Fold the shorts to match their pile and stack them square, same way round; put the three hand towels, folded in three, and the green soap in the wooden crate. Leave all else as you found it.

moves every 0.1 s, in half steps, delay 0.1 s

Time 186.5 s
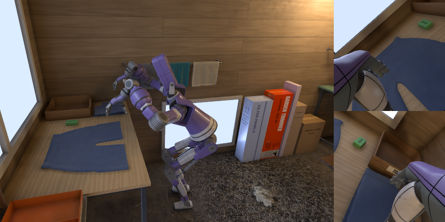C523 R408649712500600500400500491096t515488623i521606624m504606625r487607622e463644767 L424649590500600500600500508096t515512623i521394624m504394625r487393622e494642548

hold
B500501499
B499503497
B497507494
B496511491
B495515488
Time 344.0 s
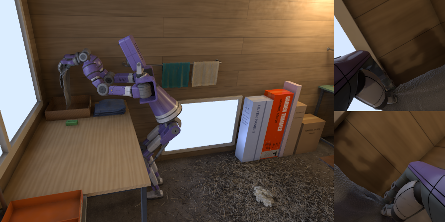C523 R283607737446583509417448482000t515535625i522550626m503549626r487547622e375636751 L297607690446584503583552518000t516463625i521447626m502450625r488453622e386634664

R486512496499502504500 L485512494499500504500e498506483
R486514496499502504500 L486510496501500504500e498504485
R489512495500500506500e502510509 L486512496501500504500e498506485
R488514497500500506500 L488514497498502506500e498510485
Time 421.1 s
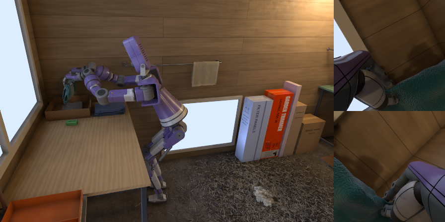C523 R293635737443581514418444490001t516534624i522551626m502550626r488547622e398646764 L302635690443582507582556510004t516465625i522447627m508447627r487453622e391637631

hold
hold
hold
hold
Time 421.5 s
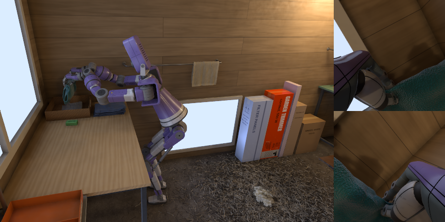C523 R293635737443581514418444490001t516534624i522551626m502550626r488547622e398646764 L302635690443582507582556510004t516465625i522447627m508447627r487453622e391637631

R482510497500498500500 L485512496500498500500
R463520492 L470524494
R457528491501498498500 L465530493501496498500
R459528491501496498500 L467530493501496498500
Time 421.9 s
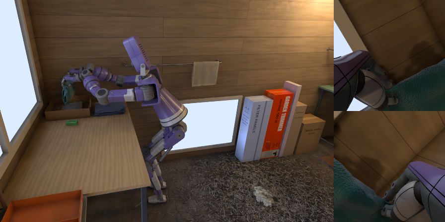C523 R287638735444582514417445489001t516534624i522551626m502550626r488547622e396645759 L297639689444583506583555511004t516465625i522447627m508447627r487453622e391637634

R464530495501496498500 L474532495501496498500
R468532496500496500500 L478534496501496498500
R474534495500494500500 L482536497500494500500
R480534497501494498500 L486536496500494500500
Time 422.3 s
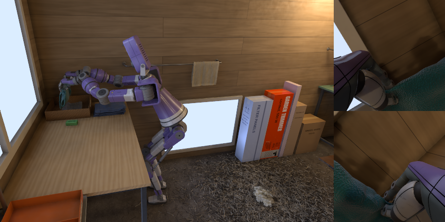C523 R280645734444582511417446486001t516534624i522551626m502549626r488547622e394644754 L292647688445583504583554515004t516465625i522447627m508447627r487453622e392639638

R486536498501496498500 L492538500501494498500
R492536500501496498500 L498536501501494496500
R503540503501496496500 L512536503502498494500
R517540507502498494500 L527538507502500494500e499518487
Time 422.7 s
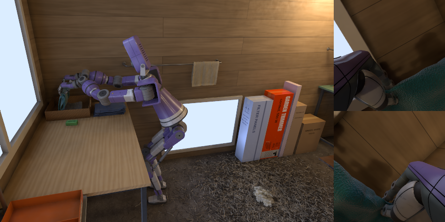C523 R278653734445583510417447483001t516534624i522551626m502549626r488547622e394645752 L291654688447584503583552518004t516465625i522447627m508447627r487453622e392641640

R531538508502500492500 L535538509502500492500
R538538512503500490500 L537536510501500488500
R540538513502500486500 L537536510502500486500
R538540512502500484500 L537536510504500485500
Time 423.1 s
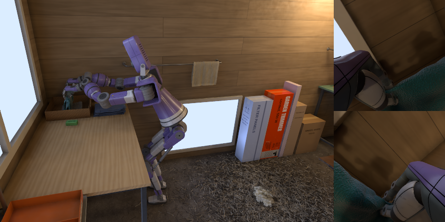C523 R285662736451586511414453482001t516534624i522551626m502549626r488547622e397651757 L299662691453588504587546518004t516466625i522447626m508447627r487453622e393646637

R536538512502500484500 L535536509504500485500
R535538509503500482500 L533536509502500484500
R532536511505500483500 L531536508502500484500
R531536508504500485500e509504519 L529536508502500484500
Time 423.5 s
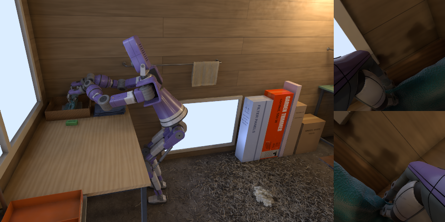C523 R293670738462591513409464481001t516534624i522551626m502549626r488547622e401655762 L307671693463593507592535519004t516466625i522447626m508447627r487453622e394651636

R528538510502500484500 L529536508503500482500
R527536509502500484500 L527534509504500485500
R527534507504500485500 L525532507504500486500
R525532507504500486500 L523532506501500488500
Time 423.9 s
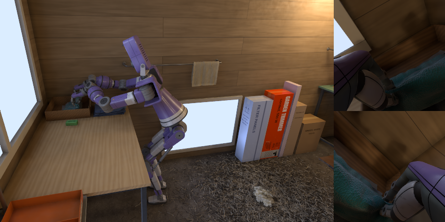C523 R300678740472595515405476480001t516533624i522551626m502549626r488547622e403657766 L313679695474596509595524520004t516466625i522448626m508447627r487453622e395654636

R523532506503500490500 L521530506501500490500
R519530507502500492500 L519528505502500492500e503508497
R517526507502500492500 L517526505502500492500
R515524504500500492500 L515522504502500492500
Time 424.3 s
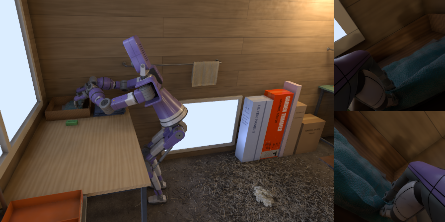C523 R305685742479596517404483480001t516533625i522550626m502548626r488547622e405659768 L318685696481598510596517521004t516467626i521448626m508448627r487453622e396657636

R510514503502500494500 L512514503t504460481
L504504501
R500500500
hold
Rt503535484 Lt504461482m497513493
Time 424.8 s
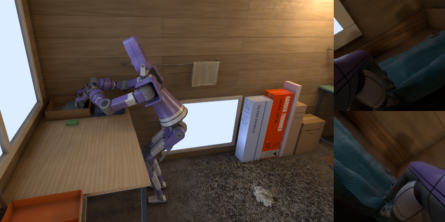C523 R307688742482597518403486480001t516533625i522550626m502548625r488547622e406660768 L320688697483598511597514521004t516467626i521448626m508448627r487453622e397658636

Rt501526490i498487494m502496497r500504500 Lt502471488i498514494m496507495r499494500
R502500501501500498500t499506497i499505499m502510499r499514501 L502500501501500498500t500493496i500495500m497494498r500488500
Rt498492500i499517500m501519500r499523502 Lt500508499i500484499m498487499r499480500
R502498501501500498500t498489500i498518500m501515500r500516500 L502498499501500498500t501511499i501483499m499483499r500485500
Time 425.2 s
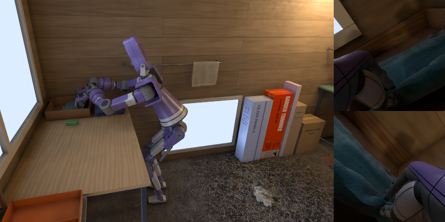C523 R307688742483597518403487480006t516534624i522555626m503555625r487556622e406660768 L320688697484598511597513521008t515466625i521444627m505443626r487445622e397658636

Rt499488501i498517499m501515500r501507498 L502498499501500498500t500512500i500485498m499485499r501491499
R502498499499500498500t500495500i499507499m501507500r501504498 L500498500501500498500t500506500i500494500m499494500r501494500
R502500499499500496500t500499500i500501500m500503500 L500500500501500498500t500501500i500499500
Rt500501500 L502500501501500498500t500499500i500502500
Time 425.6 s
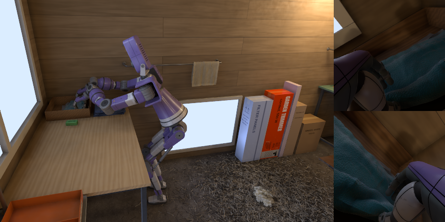C523 R308688742484597518403488480034t515523624i520572625m504571625r488569621e406659768 L321687697485598511597512521035t515478624i521428625m504428625r488431622e397658636

Rt500501500m500499500 L502500501501500498500m500501500
R502498501501500498500i500499500 L504498501501500498500i500501500
R510496501 L510496501501500496500
R516492502501500496500 L515492500501500496500
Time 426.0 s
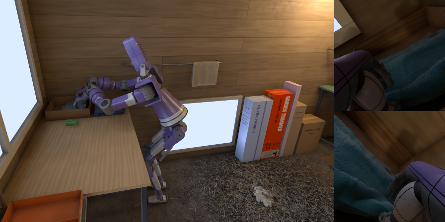C523 R308687742486597518403490479032t515523624i521570626m504570625r488571621e405659768 L322687697487598512597510521032t515477624i521430625m504429625r488429622e397658636

R518488503502500494500 L516488502501500496500
R515482504 L515482504499500496500
R512476503501500498500 L512476503
R510470503 L510468503
